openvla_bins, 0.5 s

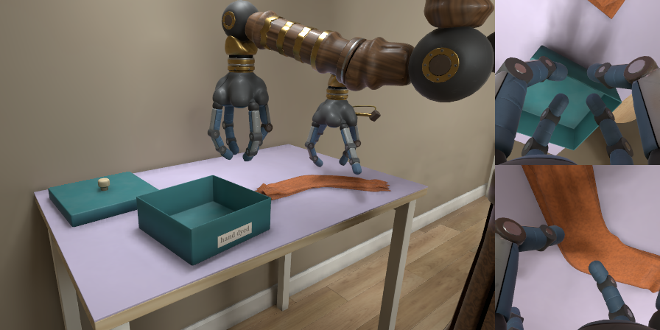R 247 -14 1057, -1 95 30, -97 5 -22, 52, tips 0 -36 179, 146 0 157, 0 36 179, -146 0 157. L -16 -34 844, -1 95 31, 88 -14 46, 42, tips 0 31 179, 31 0 179, 0 -31 179, -31 0 179. Base. Camera 374, 1 -95 -30

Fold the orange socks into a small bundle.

110 148 139 127 149 135 68 128 128 128 128 128 128 128 128 128 128 128 128 110 128 106 128 96 118 55 128 128 128 128 128 128 128 128 128 128 128 128 128 128 128
